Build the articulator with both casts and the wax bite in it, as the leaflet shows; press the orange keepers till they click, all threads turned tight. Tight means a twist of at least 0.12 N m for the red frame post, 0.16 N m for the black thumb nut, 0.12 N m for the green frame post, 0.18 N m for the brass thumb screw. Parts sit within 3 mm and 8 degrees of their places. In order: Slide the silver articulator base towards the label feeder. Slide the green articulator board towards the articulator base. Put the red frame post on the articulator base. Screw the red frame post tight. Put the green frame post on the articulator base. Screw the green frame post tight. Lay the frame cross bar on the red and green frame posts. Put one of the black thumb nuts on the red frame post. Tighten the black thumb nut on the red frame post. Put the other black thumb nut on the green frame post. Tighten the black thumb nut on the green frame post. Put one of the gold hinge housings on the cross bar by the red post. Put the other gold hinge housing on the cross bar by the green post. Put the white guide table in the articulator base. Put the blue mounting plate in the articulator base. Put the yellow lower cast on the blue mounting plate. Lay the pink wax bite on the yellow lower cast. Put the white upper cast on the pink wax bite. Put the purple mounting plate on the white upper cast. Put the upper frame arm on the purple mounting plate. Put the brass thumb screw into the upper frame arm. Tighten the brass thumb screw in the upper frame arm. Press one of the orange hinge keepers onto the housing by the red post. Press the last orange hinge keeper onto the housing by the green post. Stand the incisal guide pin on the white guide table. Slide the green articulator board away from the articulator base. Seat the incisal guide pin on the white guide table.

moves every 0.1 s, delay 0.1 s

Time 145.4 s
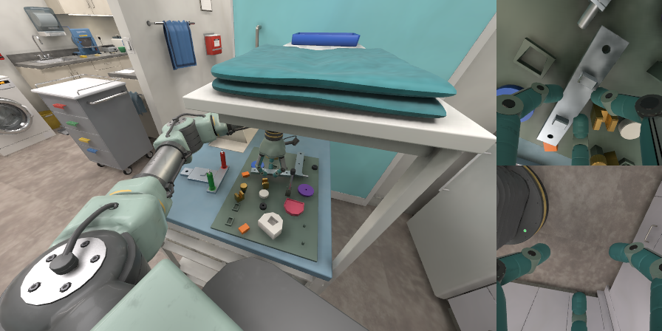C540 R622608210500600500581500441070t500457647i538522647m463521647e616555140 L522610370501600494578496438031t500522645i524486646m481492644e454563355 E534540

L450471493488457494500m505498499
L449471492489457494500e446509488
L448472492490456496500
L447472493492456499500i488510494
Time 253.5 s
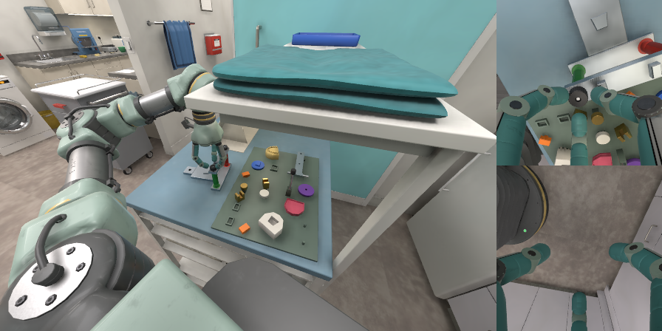C540 R622608211500600500581500441070t500457647i538522647m463521647e617555141 L473590359500600500497500600027t500522647i519489646m482489646e408553339 E534540

L499499499500433500500
L500499499500433500500
L499499499500432500500
L499499499500432500500e503503501
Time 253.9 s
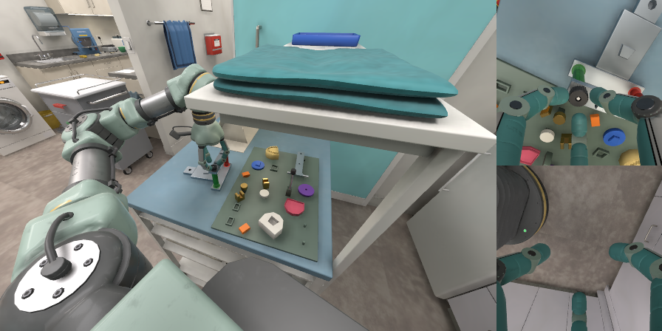C540 R622608211500600500581500441070t500457647i538522647m463521647e617555141 L473591359500600500428500570027t500521646i519489646m482489646e409555340 E534540

L499499499500432500500
L500499499500433500500e503500501
L500499499500433500500
L500502500500442500500
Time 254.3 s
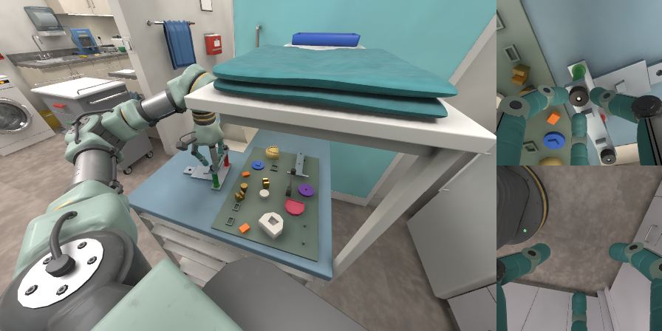C540 R622608211500600500581500441070t500457647i538522647m463521647e617555141 L473591359500600500400500499027t500521646i519489646m482489646e409556340 E534540

L499508499500457500500
L499511499500474500500
hold
hold
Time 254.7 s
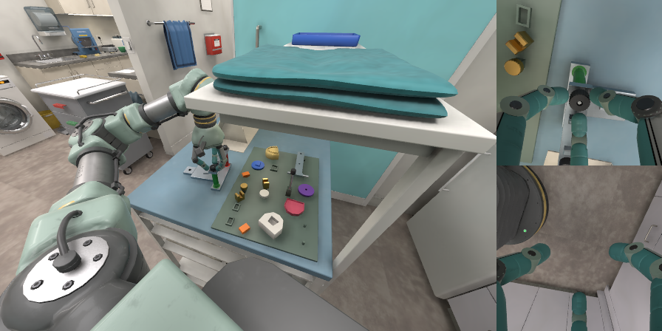C540 R622608211500600500581500441070t500457647i538522647m463521647e617555141 L473593359499600500412499452026t500521646i519489646m482490646e410559340 E534540

Lm498499501
Lt500495500i496502500m502501501
hold
Lt500495500i496502500m503502501
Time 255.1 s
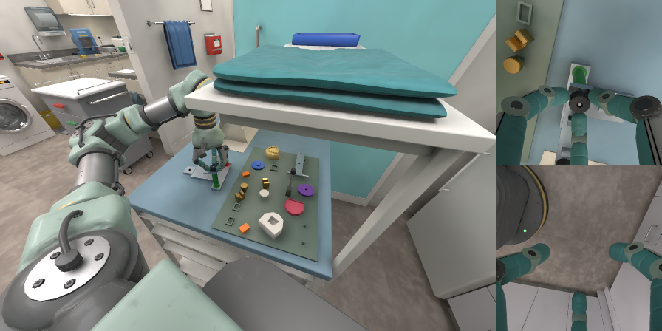C540 R622608211500600500581500441070t500457647i538522647m463521647e617555141 L473594359499600500413500451022t500519647i517490647m484491646e410559340 E534540

Lt500501500i498501500
Lt500493497i492505496m508505496
Lt500486493i484510490m516509490
Lt500483492i481511488m519511488
Lt500487493i485509491m515508491
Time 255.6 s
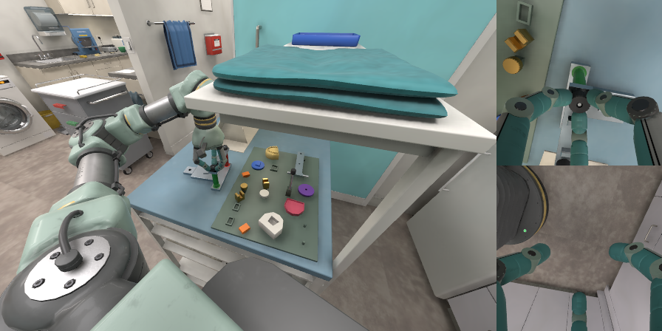C540 R622608211500600500581500441070t500457647i538522647m463521647e617555141 L473594359499600500413499451018t500517646i515492646m486492646e410559340 E534540

Lt500487494
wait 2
L499499499500522500500
L499499499500545500500
L499499499500563500500
L499499499500568500500
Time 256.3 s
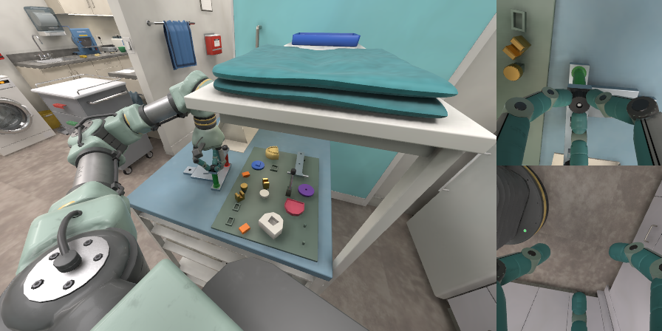C540 R622608211500600500581500441070t500457647i538522647m463521647e617555141 L473594359499600500405500469018t500517646i515491646m486492646e409558340 E534540

L499499500500570500500
L499499500500570499500
L499499500500570499500
L499499500500570500500t500487494i486512491m517508490
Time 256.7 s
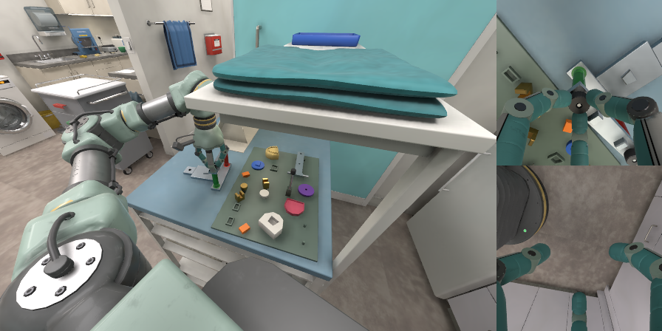C540 R622608211500600500581500441070t500457647i538522647m463521647e617555141 L473594359500600500411500546018t500517646i514490646m485492646e408556339 E534540

L500499500500570500500t500485493i485514490m520509489
L500498500500568500500t500484492i484518488m523508487
L500498499500556500500t500483491i484521486m524505486
L499499499500493500500i485523487m525503487
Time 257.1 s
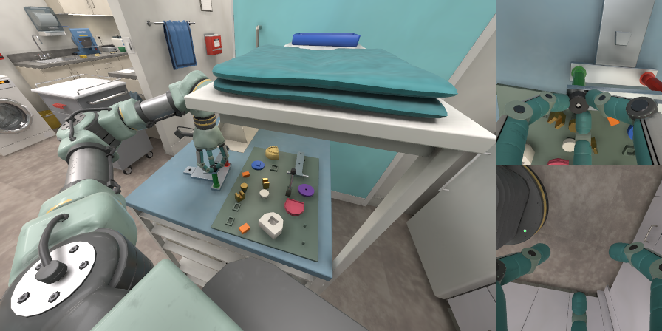C540 R622608211500600500581500441070t500457647i538522647m463521647e617555141 L473594359500600500471500596018t500516646i511486645m484497645e408554339 E534540

Li487525487
Li488526487m525501487
L499499499500490500500
hold
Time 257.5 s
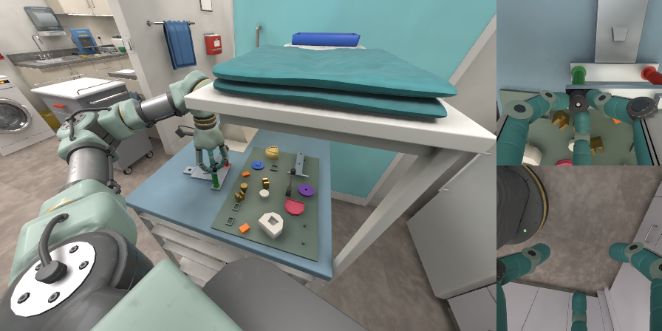C540 R622608211500600500581500441070t500457647i538522647m463521647e617555141 L473594359500600500467500594017t500516646i513488646m486495645e408554339 E534540

L498499499500501500500
L498499499500506500500i484524486m523502488
L498499499500511500500i485525485
L498499499500515500500
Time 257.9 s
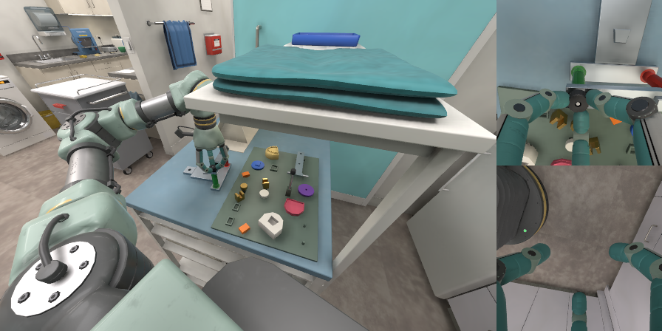C540 R622608210500600500581500441070t500457647i538522647m463521647e617555141 L473594359500600500467500594017t500516646i514488646m486495645e408554339 E534540

L499499500500517500500
L499499500500515500500i486526485m523501488
L499499500500512499500
L499499499500495500500i486527485m523500489
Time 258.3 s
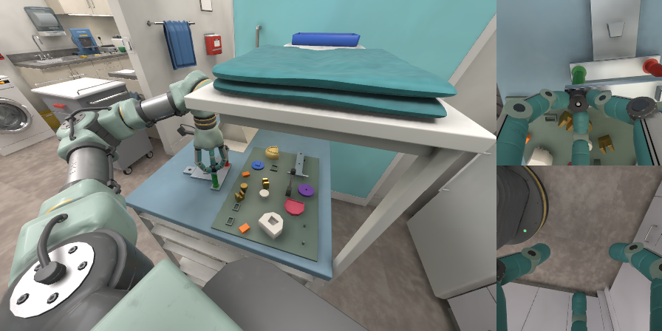C540 R622608211500600500581500441070t500457647i538522647m463521647e617555141 L473594359500600499483501598017t500517646i514488646m487494645e408554339 E534540

L499499499500492500500
hold
hold
hold
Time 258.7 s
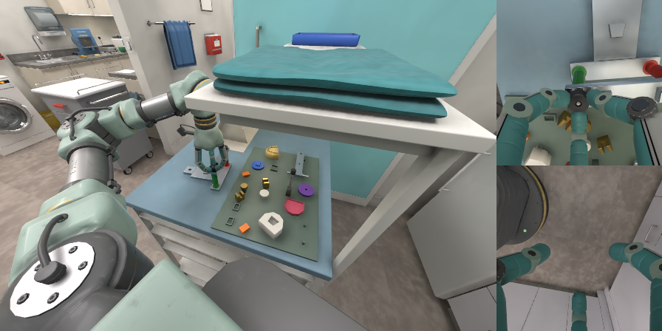C540 R622608211500600500581500441070t500457647i538522647m463521647e617555141 L473594359500600499478501598017t500517646i515489646m488492645e408554339 E534540

Lt500491496i490513493m510502495
Lt500499500i499500500m500501500
Lt500501500i501499500m498500500
Lt500502500i503500500m498498500
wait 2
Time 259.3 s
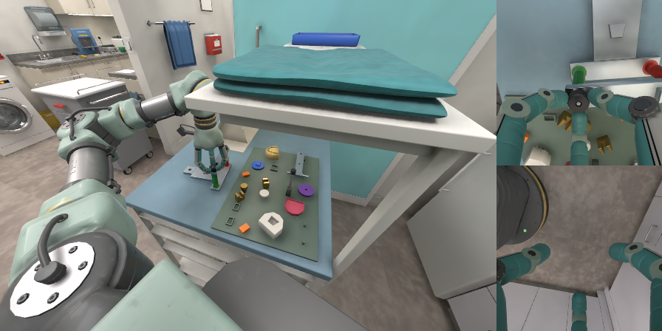C540 R622608211500600500581500441070t500457647i538522647m463521647e617555141 L473594359500600499479501598022t500519647i516487646m485491646e408554339 E534540

Lt500501500i501500500
hold
L499494500t500502500i499500500
L499486500i499500500
L505480499499500498500t500507500i504499500m494497500
L514481499496501496500t500505500i505499500m493497501
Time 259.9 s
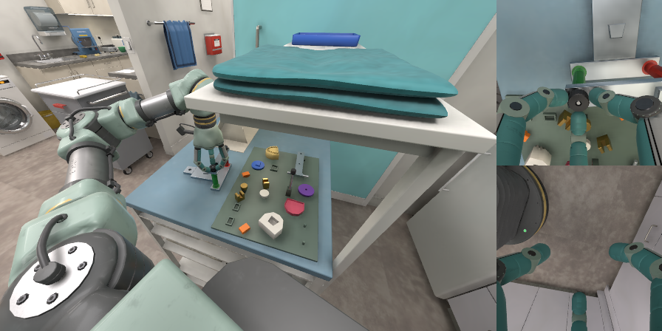C540 R622608211500600500581500441070t500457647i538522647m463521647e617555141 L473593359500600499479501598024t500521646i517487646m485490645e408553339 E534540

L529495499497502493500
L546517501500503490500
L560535503505503490500
L571542505509503492500
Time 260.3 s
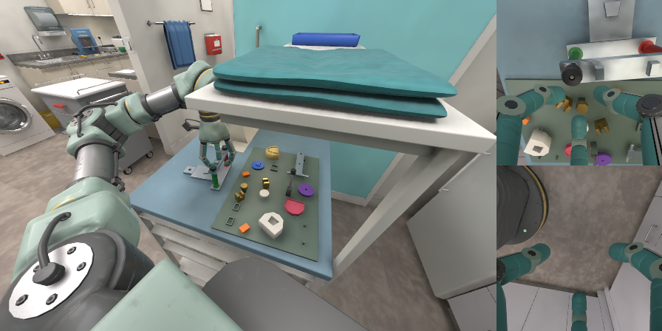C540 R623608211500600500581500441070t500457647i538522647m463521647e617555141 L481590359506600497480504598034t500526646i522487646m479488646e413553342 E534540

L576534507509502498500
L578521506505502505500m499500500
L568512505500502509500i501501500
L548512502497502510500
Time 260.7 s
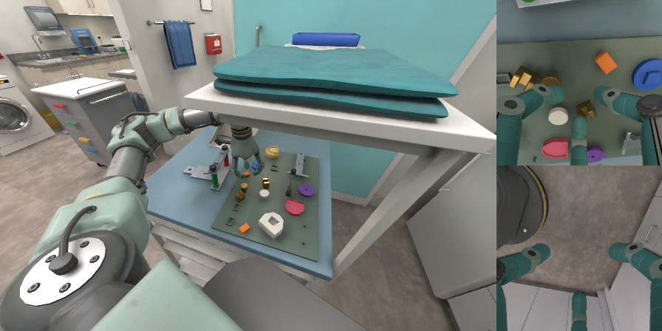C540 R622608211500600500581500441070t500457647i538522647m463521647e617555141 L505603361510599504484497599035t500526646i522486646m478487646e432560351 E534540

L525512500496501507500
L509509499
hold
L498500499500500500500
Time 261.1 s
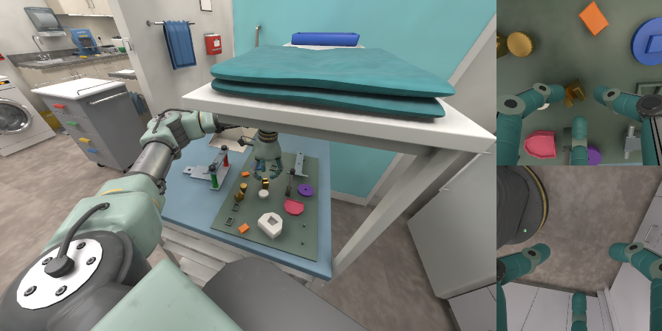C540 R622608210500600500581500441070t500457647i538522647m463521647e616555140 L517606362500600500485500599035t500526646i523487646m478487646e448560354 E534540

L499499500
hold
L499500500
L499505499
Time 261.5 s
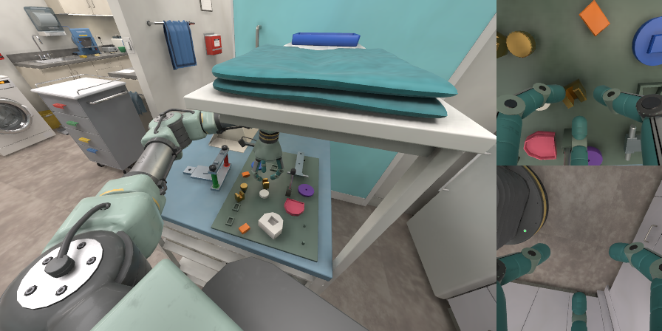C540 R622608210500600500581500441070t500457647i538522647m463521647e616555140 L518607362500600500485500599035t500526646i523487646m478487646e449560354 E534540

L498512499
L498515499
L498515499
L499510499500501500500
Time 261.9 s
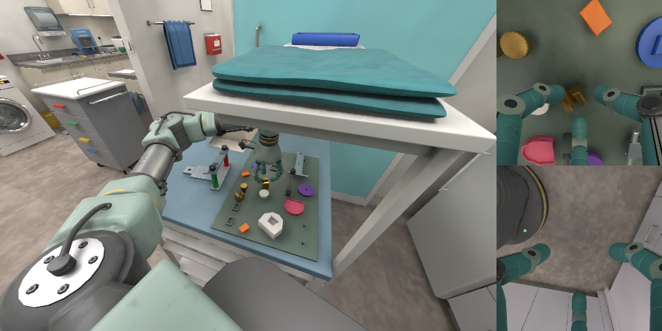C540 R622608210500600500581500441070t500457647i538522647m463521647e616555141 L518610361500600500485500599035t500526646i523487646m478487646e448562354 E534540

hold
hold
Lt500496500i496502500m503502500
Lt500489500i490506500m510506500
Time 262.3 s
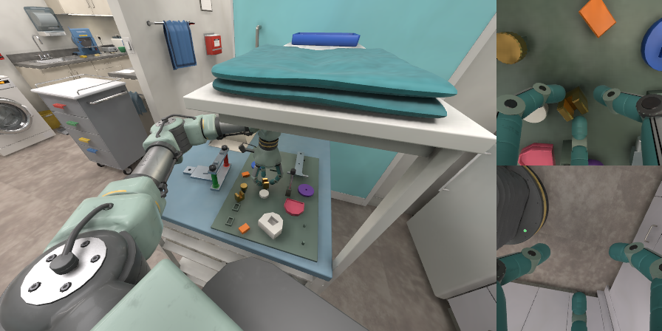C540 R622608210500600500581500441070t500457647i538522647m463521647e616555140 L518613361500600500486500599035t500526646i523487646m478487646e448563354 E534540

Lt500495500i496502500m503502500
Lt500496499i494503498m506503498
Lt500492497i489506495m511506495
Lt500489495i486508493m515508493
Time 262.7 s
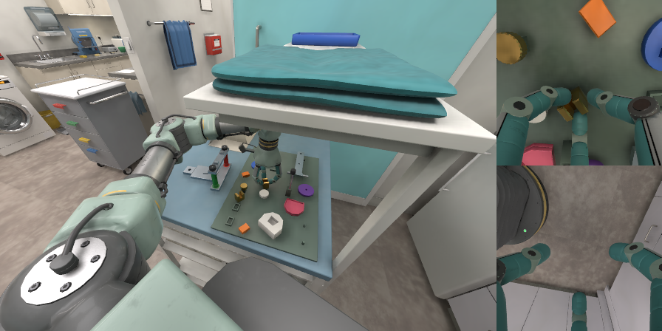C540 R622608210500600500581500441070t500457647i538522647m463521647e616555140 L518613361500600500486500599021t500518646i516491646m483491646e448563354 E534540

hold
hold
hold
hold
hold
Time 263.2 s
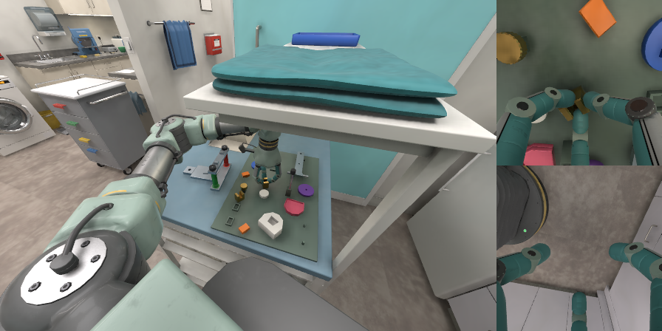C540 R622608210500600500581500441070t500457647i538522647m463521647e616555140 L518613361500600500486500599012t500513644i513494645m487494645e448563354 E534540

hold
L498499500
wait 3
L499493500
L497487501500498500500
L489480506499491501500
L478478513498482502500
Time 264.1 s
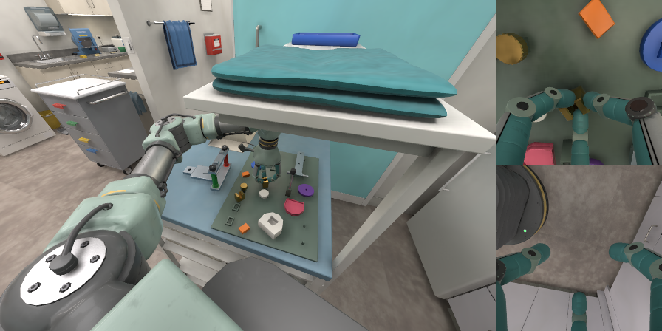C540 R622608210500600500581500441070t500457647i538522647m463521647e616555140 L517612362500600500486500599012t500513644i513494645m487494645e448563354 E534540

L460479521497470501500
L444481525497462500500
L434474523497457498500
L433464517498455496500
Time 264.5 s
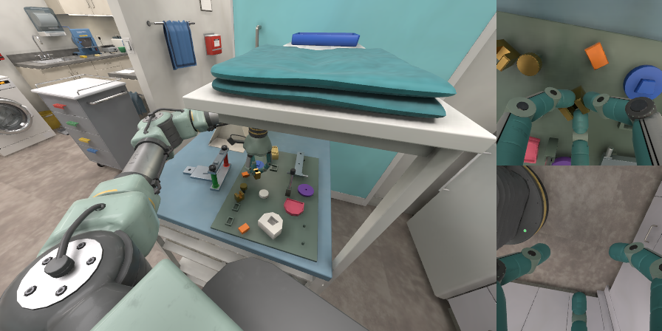C540 R622608210500600500581500441070t500457647i538522647m463521647e616555140 L507605367499600497458502591012t500513644i513494645m487494645e440559353 E534540

L439452514500454496500
L445447514501455498500
L453453520501458501500
L460466525501463504500e487474492
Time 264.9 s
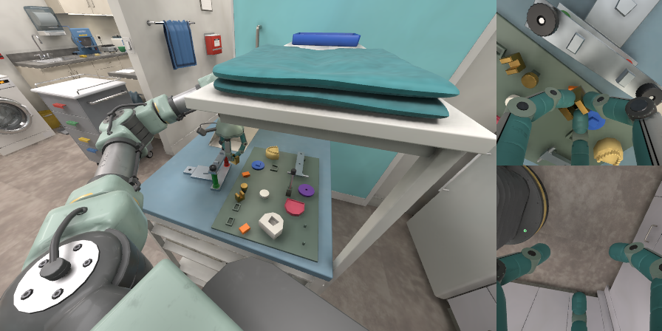C540 R622608210500600500581500441070t500457647i538522647m463521647e617555140 L486591373505600497418506558012t500513644i513494645m487494645e423554347 E534540

L472489522501473505500e493482495
L484505515502484505500e496492497
L493511506501493503500t500494498i488504494m512504494
hold
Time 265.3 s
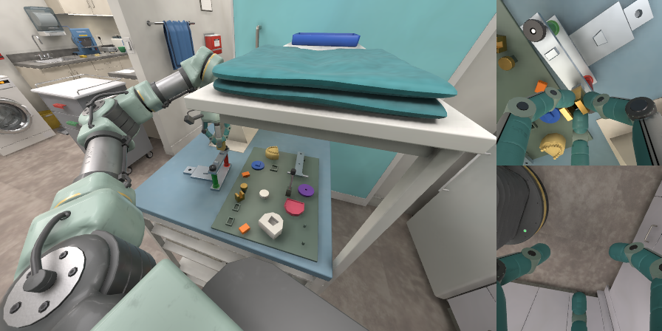C540 R622608210500600500581500441070t500457647i538522647m463521647e617555141 L475585381501600499403501526012t500513644i513494645m487494645e419548345 E534540

hold
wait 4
L500499499
hold
hold
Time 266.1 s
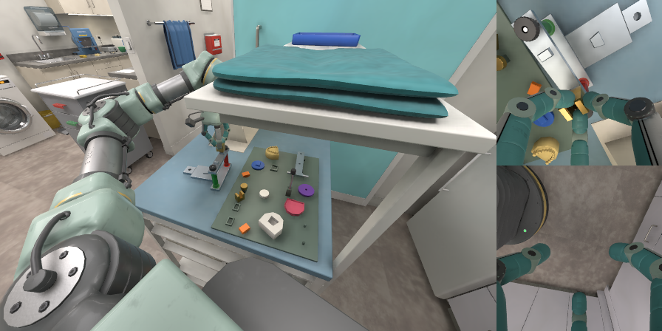C540 R622608210500600500581500441070t500457647i538522647m463521647e617555141 L475587381500600500403500524012t500513645i513494645m487494645e419549345 E534540

L501500499
L502501499500499499500
L502503499499499498500
L501504499
L499505499500500499500
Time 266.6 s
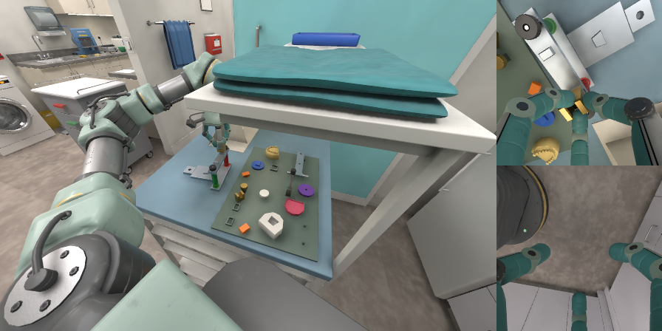C540 R622608210500600500581500441070t500457647i538522647m463521647e617555141 L476588381500600499403501523012t500513645i513494645m487494645e419549345 E534540

L499505499
L499506499
L499506499
hold
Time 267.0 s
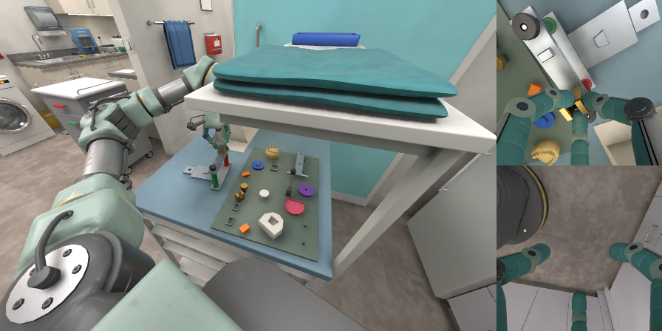C540 R622608210500600500581500441070t500457647i538522647m463521647e617555141 L476590381501600499403501523012t500513645i513494645m487494645e418551345 E534540

L500502499
hold
hold
L499499500
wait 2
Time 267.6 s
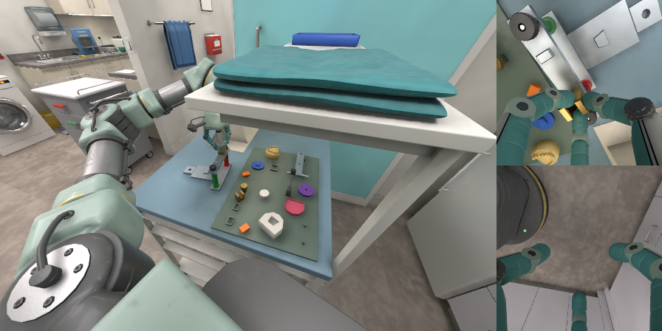C540 R622608211500600500581500441070t500457647i538522647m463521647e617555141 L476591381501600500403502523011t500513645i513494645m487494645e418551345 E534540

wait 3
Lt500497498i493503497m506503497
Lt500499500i499500500m501500500
Lt500501500i501499500m499499500
Lt500503500i502499500m498499500
Lt500504500i503498500m497498500
Lt500506500i505497500m495497500
